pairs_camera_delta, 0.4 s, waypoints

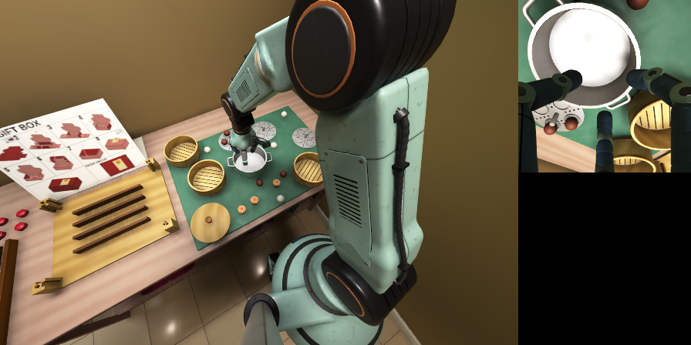R -56 -74 692, -1 46 89, -83 50 -26, 51, tips 0 -34 146, 29 16 147, -29 17 146. Base. Camera 705, 0 -49 -87

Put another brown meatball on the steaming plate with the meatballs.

position x=+50 y=+71 z=-5 rotation rx=+0.3 ry=-7.8 rz=-13.4 grip=+1 thumb thumb_x=+0 thumb_y=+0 thumb_z=+0 index index_x=+1 index_y=+0 index_z=+0 middle middle_x=-1 middle_y=+0 middle_z=+0 | base forward=+0 left=+0 turn_left=+0.0
